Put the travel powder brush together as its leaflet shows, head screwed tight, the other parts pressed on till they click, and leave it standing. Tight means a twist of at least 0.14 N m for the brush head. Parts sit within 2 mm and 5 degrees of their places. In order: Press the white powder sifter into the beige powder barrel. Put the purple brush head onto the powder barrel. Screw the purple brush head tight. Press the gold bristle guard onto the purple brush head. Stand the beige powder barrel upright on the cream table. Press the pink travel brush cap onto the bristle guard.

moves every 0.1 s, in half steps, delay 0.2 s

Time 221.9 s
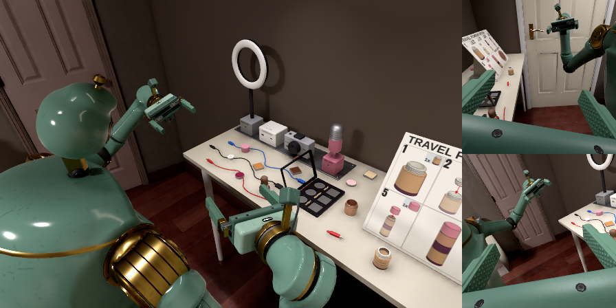C534 R491599362457507590590516541110e502667304 L446604459562507422423527442110e359644478

hold
R498494499e499494494 L498494499
R497484497e493482481 L497484497e496480499
R497472495e489468472 L497468497e493462496
R497460497502500500500e486454470 L497456497502500500500e494450493
R498448499e493444471 L497448497e496442493
R498446499e497440472 L498446499e496442493
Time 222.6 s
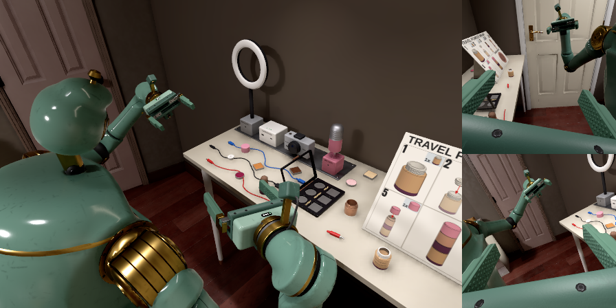C534 R490594361457506590590516542110e501660299 L446598458562507422423527442110e358637478

R500452498e494448477 L500452498e496446493
R500456498e491452482 L500456500e498450490
R500458498e490454484 L500458500e498450490
R500458500e492452484 L500458500e496450491
R500458500e492452484 L500458498e496452491
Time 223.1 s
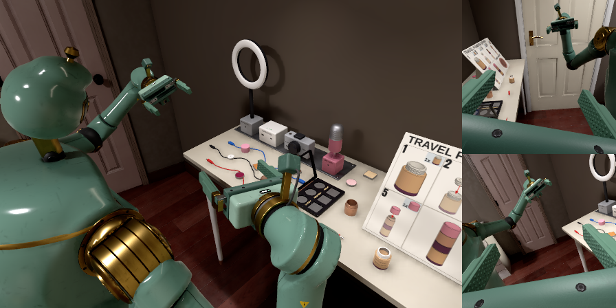C534 R490581361457506590590515542110e499646293 L446585458562507422423527442110e358622476

R500458500e492452484 L500458498e498450490
R500460500e490452484 L500462500e498450490
R500458500e491450482 L500458500e498448490
R500456500e493448481 L500456500e498448492
R500458500e494450483 L500460500e498450492
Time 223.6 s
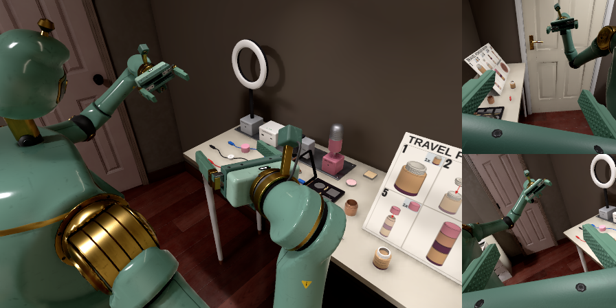C534 R490570361457506590590515542110e497633289 L446574458562507422423527442110e357609473

R500464500e492454484 L500466502e498454492
R500472502e487460483 L500472502e498458490
R500484502498500500500e485470483 L502484501498500500500e496470493
Re493486489 Le497486497
hold
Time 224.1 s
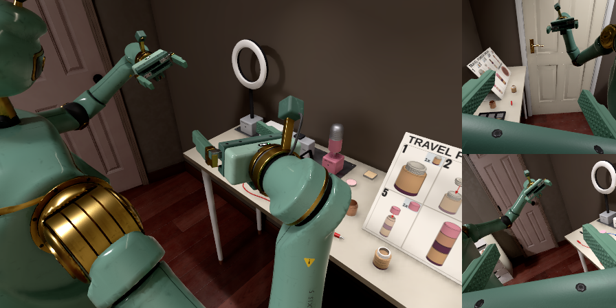C534 R491562362457506590590515542110e495623285 L446566459562507422423527442110e357599471

R502498500
hold
hold
B501500499
B503499497
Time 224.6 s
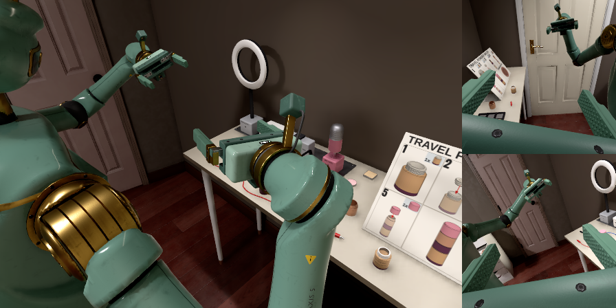C534 R491562362457507590590516541110e494621283 L446566459562507421423527442110e357597471

B507497493
B511496488
B514495484
B517493480
B521492477
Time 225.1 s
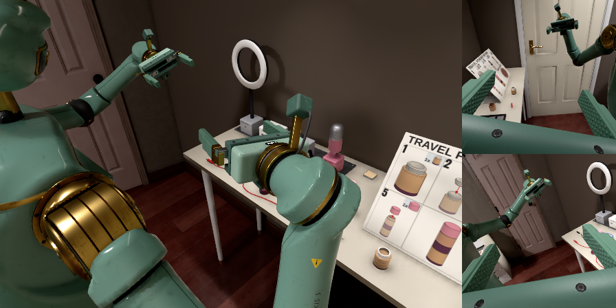C534 R494562361460507591591516539110e496621283 L452566459560507420422527444110e362597473

B524491474
B526490471
B527489469
B528489468
B529489468
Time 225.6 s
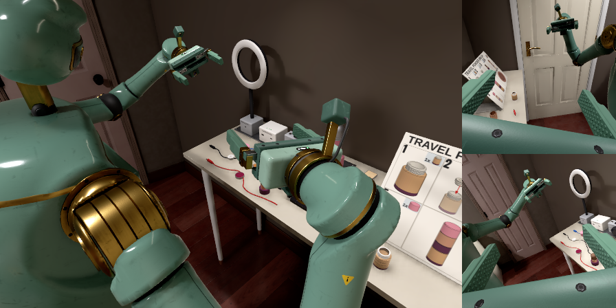C534 R509562356469507595594516529110e502621278 L477566458551507414416527453110e390597482

B530488467
B529488467
B528489468
L498498499 B527490471
B525490473
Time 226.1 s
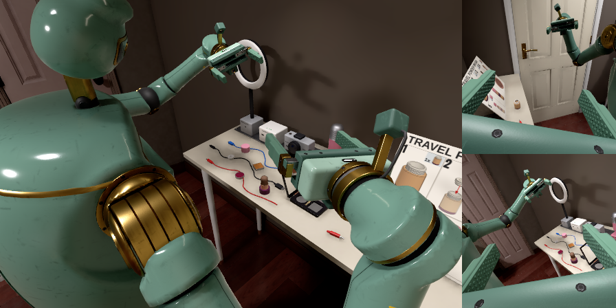C534 R524562349481507598597516518110e508621272 L505566453540507409411527463110e421597488

B522491475
B520493478
B517494482
B513495486
B509497490
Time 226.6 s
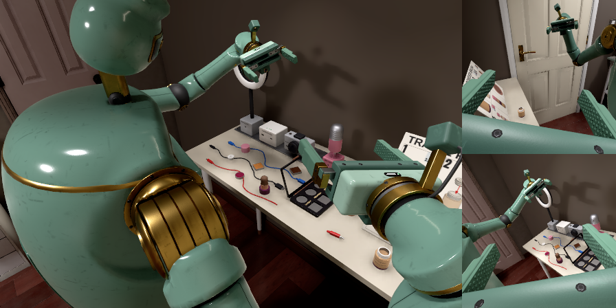C534 R534562343489507599598516510110e511621268 L523566449533507406408527470110e441597490

B505498494
hold
hold
hold
hold
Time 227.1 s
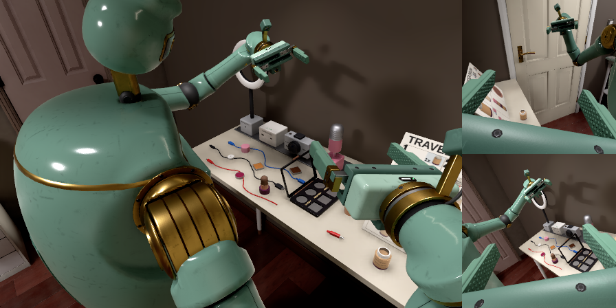C534 R537562341491507599598516507110e513621266 L529566447530507405408527473110e449597490

hold
R509520504500500498460 L497504503496496507460
R519542510497502497460 L492510508492492517460
R533570516495502497461 L489518513488488524460
R543590522493502496500 L486522518483484529480
R550606524492502494500 L483530523476478541500
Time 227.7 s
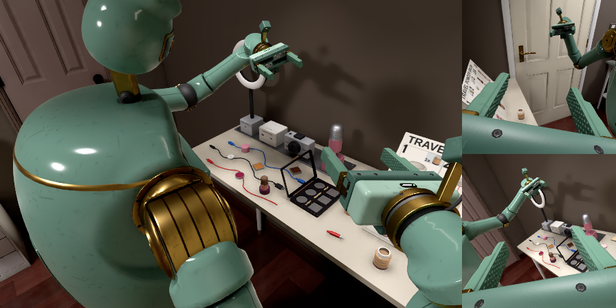C534 R540568342492508599599514507059e509624267 L528568448533505406407518468056e445600491

R552612524492504494500 L480538528470472551500
R554616525492504494500 L477542531463470557500
R554616525490504492500 L475542533459470558500
R554616525490504492500e494516516 L477544533457468558500
R552616526492504494500 L477544533457466557500
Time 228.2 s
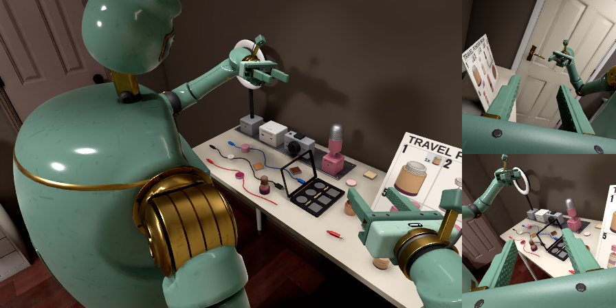C534 R552593348494514599599510504060e503629268 L524576454551500414417475451050e430605492

R553616528492504494500 L477546533455466557500
R552616526490504494500 L478546535452466556500
R552616526490504494500 L478546535452464554500
R552616526490506494500 L476548535450460554500
R548612527492506494500e520520545 L476548535447460551500
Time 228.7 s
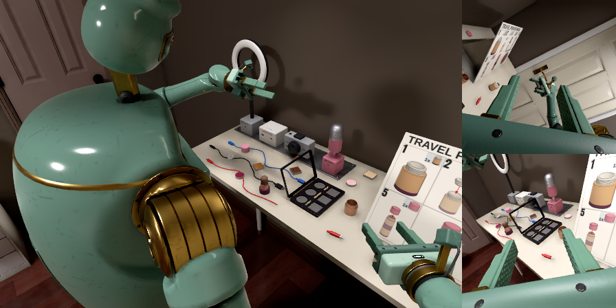C534 R566624356498521598600505502060e503632273 L518588463575501434461420454050e406603493

R541606524493504496500e521520548 L476548535448460548500
R530584521 L478548535451460543500
R519556516495502497500 L477544533454460539500
R508532508 L480534526460468531500e486420503
R505512503 L486526516472478522500e499434502
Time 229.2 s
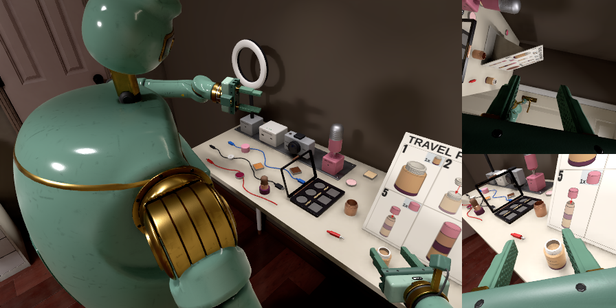C534 R577653362501526597600501499060e508637284 L512601473591514461513401494050e390586493

R502504500 L489520513480482518500e501452504
L489520513481482515500
L489518513481482515500
L488518511481482515500
R500498500 L489522513477480516500
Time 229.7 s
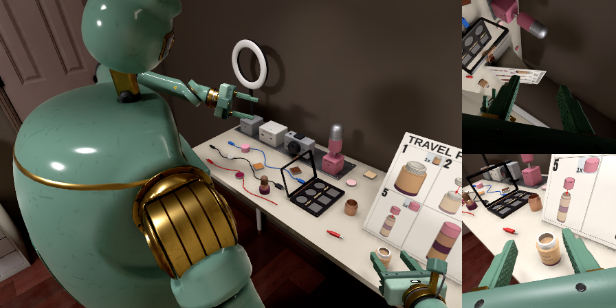C534 R578657363502528596600500498060e509637286 L508609478594526478531409527050e387571494

L486524516474476519500
L484526517474474519500
L480530520472470520500
L477540524463462526500
L471550530455454534500
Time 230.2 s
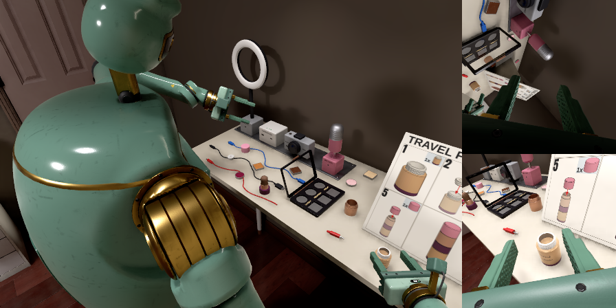C534 R578657364502528596600500498060e509637286 L505615482592537489537422550050e386571493

L467556531452448537500
L465556532456446536500
L465558532458446536500
L465558532458446536500
L464558530462446537500
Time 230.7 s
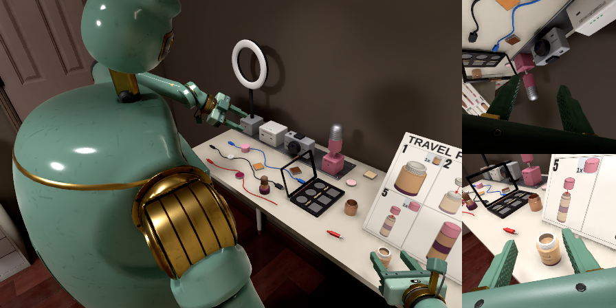C534 R578657364502528596600500498060e509637286 L496629490577563508521463591050e386571493

L462558528464444538500
L462558528469444539500
L462560528471444540500e537546509
L464562528474446542500e544548509
L467560525479450540500
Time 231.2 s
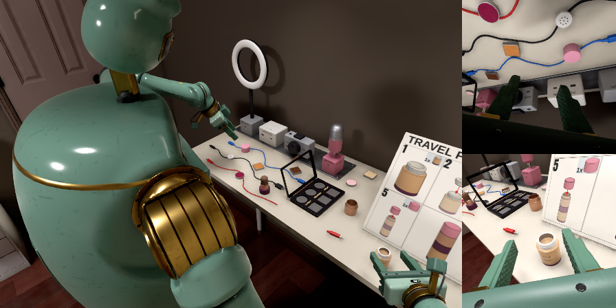C534 R578657364502528596600500498060e509637286 L486645498545588514477496597050e392581495

L473554517486462533500
L483542513491476521500
L491522506496488509500
hold
L500500500
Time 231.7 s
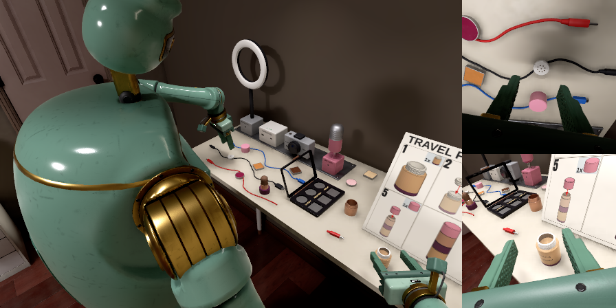C534 R578657364502528596600500498060e509637285 L480658503516598509447501585050e400590496

hold
R500506500 L502504500
R507530502 L504524501
R512552507 L509544502
R510552522 L509552502
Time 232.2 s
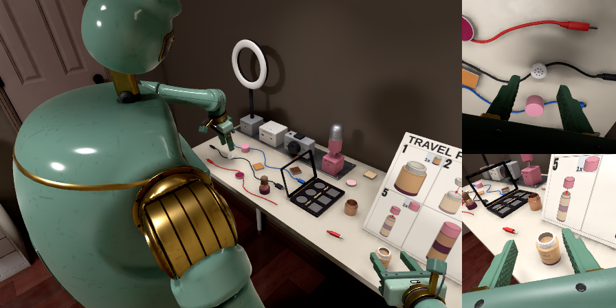C534 R579660364502528596600500498060e510637287 L480661503515598510445500584050e401591496

R505540534 L507546502
R501524537 L503534503
R501514529 L500524502
R502504516 L500512500
hold
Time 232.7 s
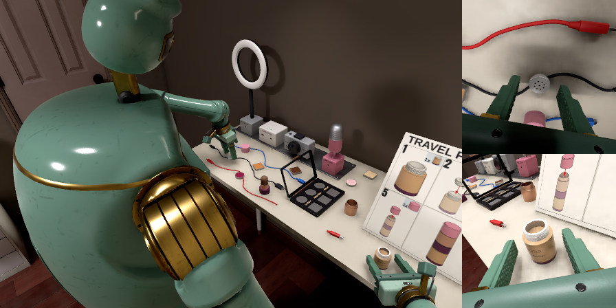C534 R580669371501527596600500498060e513639294 L481672504515598509445500584050e404597495

hold
hold
hold
R500500500500500500460 L500500500500500500460
R498500500500500500460 L500500498500500500460
R498498500500500500461 L500500498500500500465
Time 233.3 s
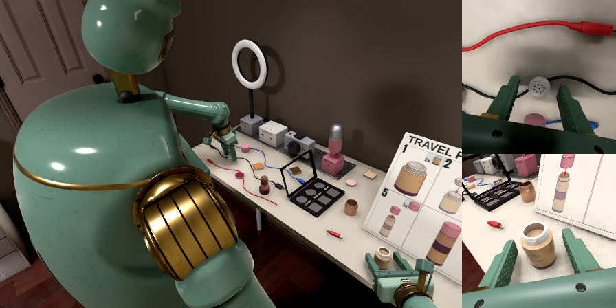C534 R580669372502528596600500498055e513639295 L481673504515598510445500584049e404597495

hold
hold
R500486498 L500484500
R498464500 L500460498
R485458514 L504448476500504500500
R465468534502502500500e470516504 L508450444500510500500
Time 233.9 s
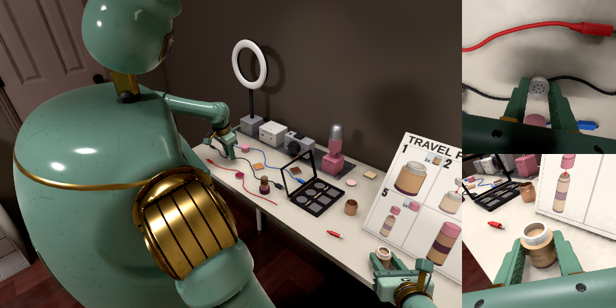C534 R580668372502528596600500498036e512639294 L481672504515598510445500584026e404597495

R441480559e452528514 L514454412500516502500
R421484578500502500500e443530521 L519454388499520502500
R409488589500502500500e439530526 L523454374498522500500
R406490592502504500500e438528532 L528454367498522500500
R406492592e440524538 L537460369500524500500
